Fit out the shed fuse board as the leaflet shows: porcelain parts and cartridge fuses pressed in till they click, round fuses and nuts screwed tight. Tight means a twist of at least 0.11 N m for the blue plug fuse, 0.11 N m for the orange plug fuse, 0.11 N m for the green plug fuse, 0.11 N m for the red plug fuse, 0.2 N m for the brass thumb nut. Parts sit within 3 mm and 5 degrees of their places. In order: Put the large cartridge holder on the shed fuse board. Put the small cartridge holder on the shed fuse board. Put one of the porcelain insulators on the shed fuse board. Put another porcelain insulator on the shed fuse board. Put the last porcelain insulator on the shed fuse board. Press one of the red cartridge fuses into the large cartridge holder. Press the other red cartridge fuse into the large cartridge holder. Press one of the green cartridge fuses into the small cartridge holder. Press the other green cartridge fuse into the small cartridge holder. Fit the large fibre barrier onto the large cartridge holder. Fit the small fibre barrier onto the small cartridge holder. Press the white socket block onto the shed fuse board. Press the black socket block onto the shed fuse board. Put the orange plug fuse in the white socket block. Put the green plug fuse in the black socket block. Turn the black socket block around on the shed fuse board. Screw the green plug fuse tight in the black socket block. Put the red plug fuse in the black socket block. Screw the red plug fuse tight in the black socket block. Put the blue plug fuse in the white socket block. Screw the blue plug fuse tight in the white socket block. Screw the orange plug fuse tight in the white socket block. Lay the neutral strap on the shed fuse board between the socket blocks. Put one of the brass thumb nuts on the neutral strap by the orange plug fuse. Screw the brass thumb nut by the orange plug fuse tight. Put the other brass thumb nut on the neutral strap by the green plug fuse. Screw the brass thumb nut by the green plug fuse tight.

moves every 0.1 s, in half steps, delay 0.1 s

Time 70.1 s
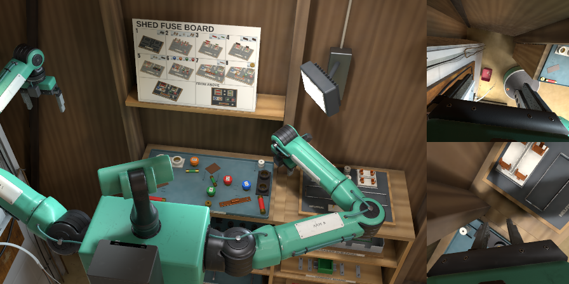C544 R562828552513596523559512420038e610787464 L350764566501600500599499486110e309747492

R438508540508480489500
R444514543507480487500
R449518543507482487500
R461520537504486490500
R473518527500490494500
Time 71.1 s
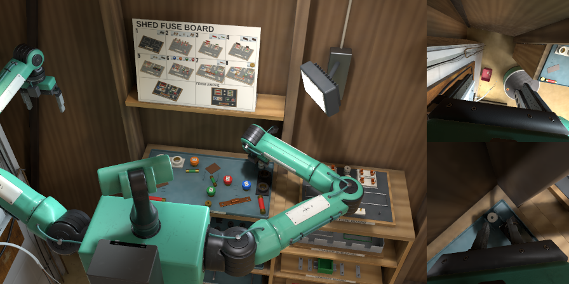C544 R543834567520592533577506436038e601789486 L350764566501600500599499486110e309747492

hold
hold
R503498497
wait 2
R501500499
hold
R500500503
R496502513503498500500e494494511
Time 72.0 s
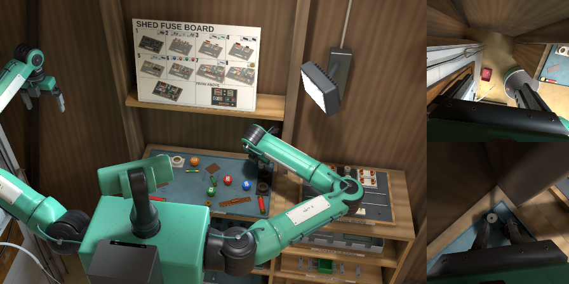C544 R544834567520592533577506436038e601790485 L350764566501600500599499486110e309747492

R496510521499498501500
R497522523486498506500
R500528517476498510500
R501518510475498511500
R504510504477500509500
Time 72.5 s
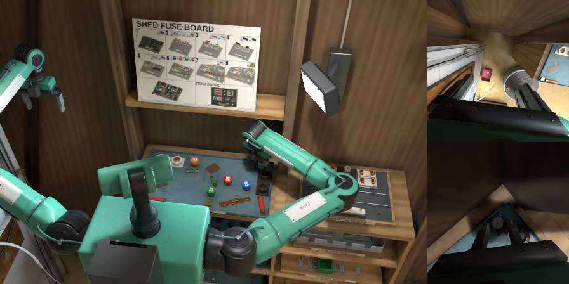C544 R543839572515596523578503437038e598790490 L350764566501600500599499486110e309747492

R504512499
R503516497496500501500
hold
hold
R499498499500500500462
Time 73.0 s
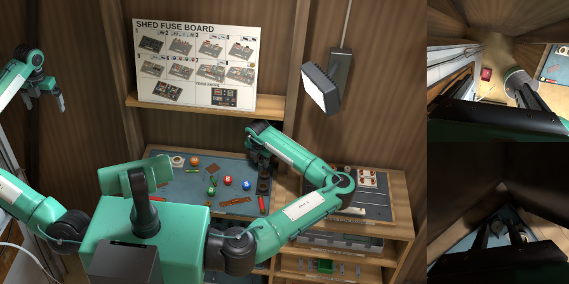C544 R543842572512598515578500437038e596791492 L350764566501600500599499486110e309747492

hold
hold
hold
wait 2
R501486499
R501476499503500500500
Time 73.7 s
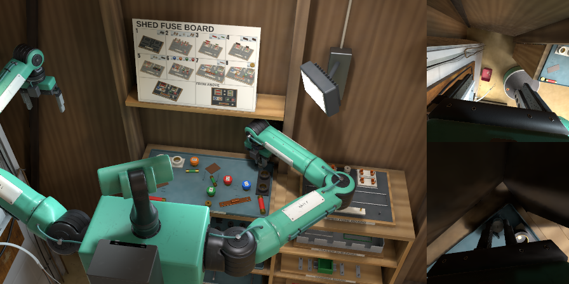C544 R543841572512598514578500437023e596791492 L350764566501600500599499486110e309747492

R499478493511500497500
R496486484518500493500
R498480473524502493500
R505468466524502493500
R524460459514502497500
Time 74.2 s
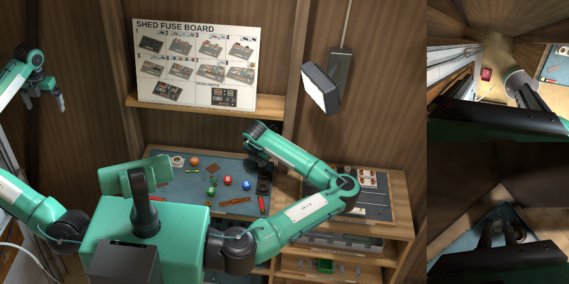C544 R543836569516595528577505437023e599790488 L350764566501600500599499486110e309747492

R539458455504502501500
R551466454496504504500
R556476454492504506500
R559482457490504504500
R562484457490504504500
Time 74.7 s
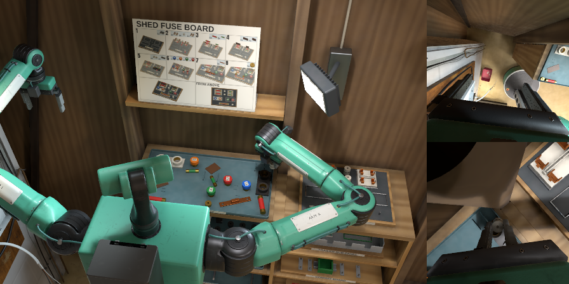C544 R554828558515595528576507435023e606787474 L350764566501600500599499486110e309747492

R569486456490504504500
R580486456490504504500
R592486453489504503500
R602486448489504503500
R609488444492506503500
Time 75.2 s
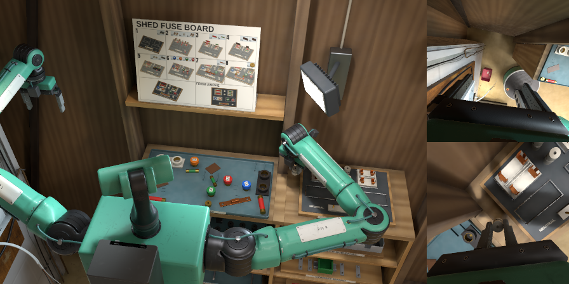C544 R575824546513597519573504432023e612787457 L350764566501600500599499486110e309747492

R613490443494506500500
R613490440496506499500
R611492439496506499500
R610494440
R609496439499504499500
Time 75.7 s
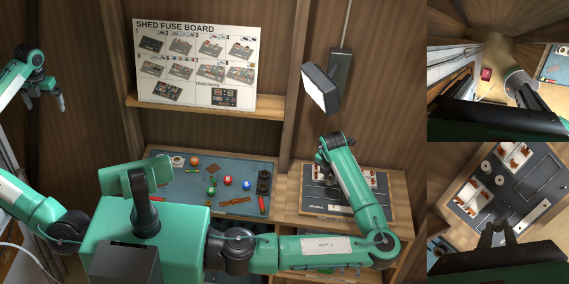C544 R604822531512598514570501428023e615788436 L350764566501600500599499486110e309747492

R609498436500506500500
R607500434501506499500
R604504437501504499500
R596510440500504497500
R577520450499504499500e493506468 Le501498501
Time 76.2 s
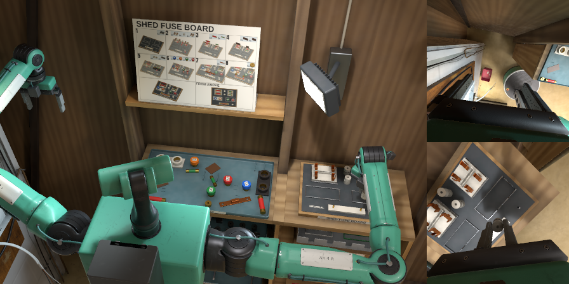C544 R633823515513598514567502426023e613788418 L350764566501600500599499486110e309747492

R559530463500504500500e496508476
R537532477
R518532484
R504518493
R500504497
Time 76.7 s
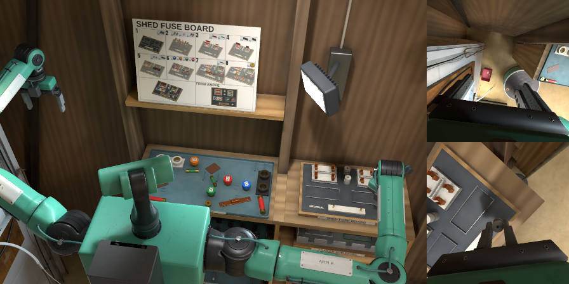C544 R644831508513598513565501424023e612788412 L350764566501600500599500486110e309747492

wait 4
R496496499
hold
hold
R499498499
hold
hold
R500502500500502497500
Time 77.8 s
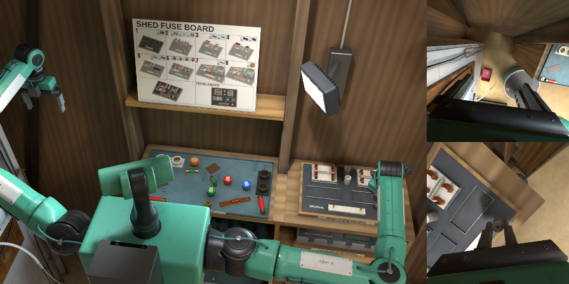C544 R644831508513598513565501424023e612788412 L350764566501600500599500486110e309747492

R503508500
R501510499500500497500
R499510499
R499514499
R499520499
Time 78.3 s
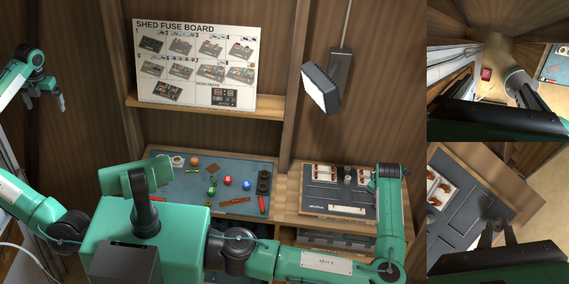C544 R644834509515598513565500424023e612788411 L350764566501600500599500486110e309747492

R499522499
R499522499
R500522497
R500530497
hold
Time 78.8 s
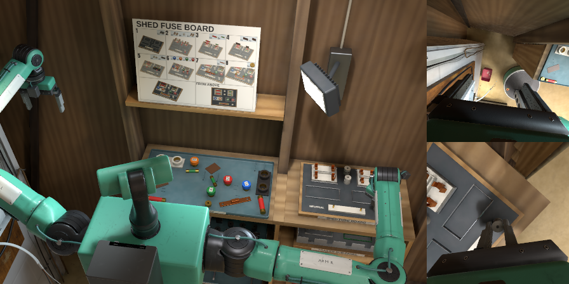C544 R644838509516598514565501424023e612788411 L350764565501600500599499486110e309747492

hold
R500510497
R500498497
R499496499
hold
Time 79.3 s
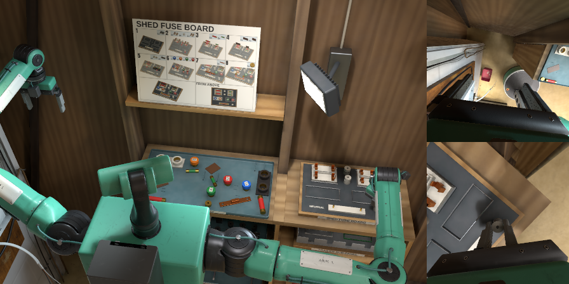C544 R644838509515598513565500424023e612788411 L350764566501600500599500486110e309747492

hold
hold
R499496499500500500510
hold
hold
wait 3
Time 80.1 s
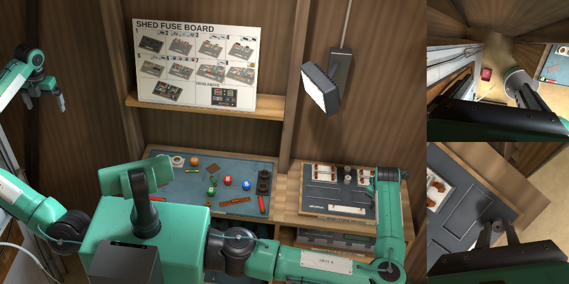C544 R644838509515598513565500424033e612788411 L350764566501600500599500486110e309747492

hold
R499500499
R499498499
R496484496
R490464496500498500497
R472448497497490500500
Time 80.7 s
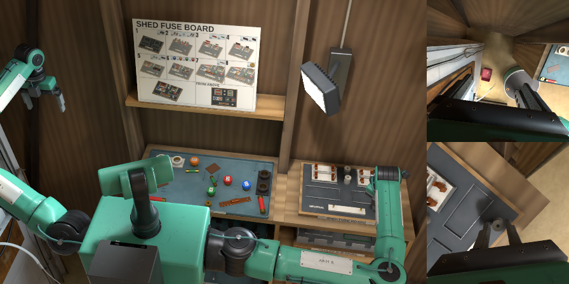C544 R644836508515598513565500424033e612788411 L350764566501600500599500486110e309747492

R446444503493482501496
R414456510492474500500
R390472515493470501500
R378488515492468503500
R374496513492468503500
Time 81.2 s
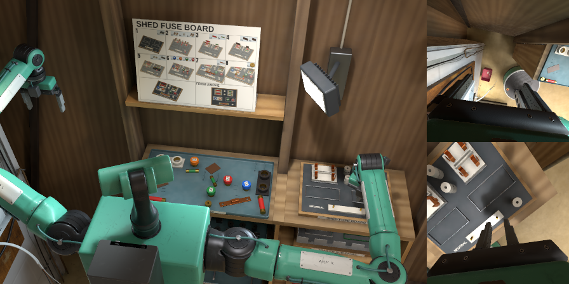C544 R624826511512599511579497439026e612788412 L350764566501600500599500486110e309747492

R374498516492468503500
R373500515493470504500
R374500516493470504500
R373500515493470504500
R374500516493468504500
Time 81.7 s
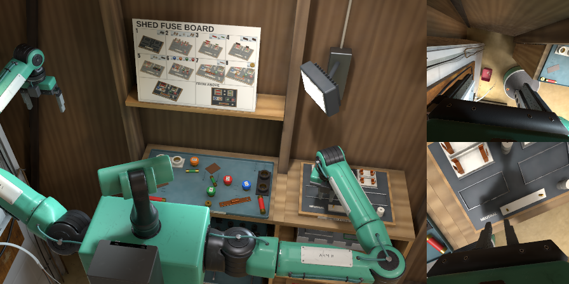C544 R592826515508599506593495463026e614788421 L350764566501600500599500486110e309747492

R374500516494470506500e505494578 Le500500500
R376500515494470506500
R376498515494470506500
R380508513494472506500
R391518513496474504500
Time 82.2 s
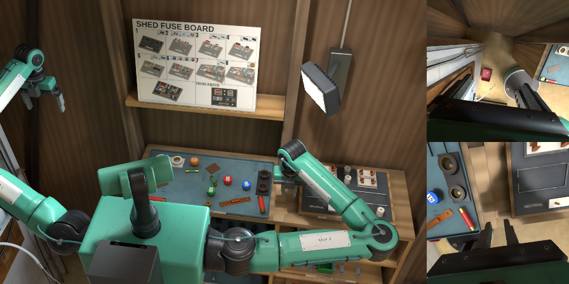C544 R560826519504600503599497490026e614787442 L350764566501600500599500486110e309747492

R412530509497478506500
R435538506497482506500e486506557
R458538503499488504500e490506538
R476530502500492503500e492506523
R489518500
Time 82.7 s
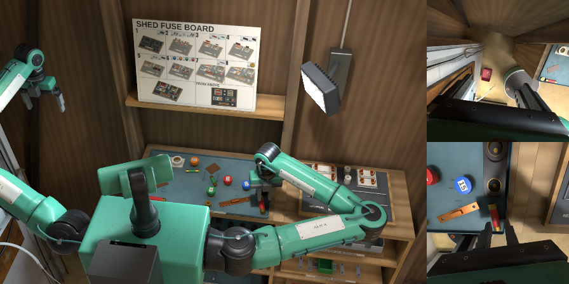C544 R541834521501600500600499506026e611788460 L350764566501600500599499486110e309747492

hold
hold
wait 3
R503500497
hold
hold
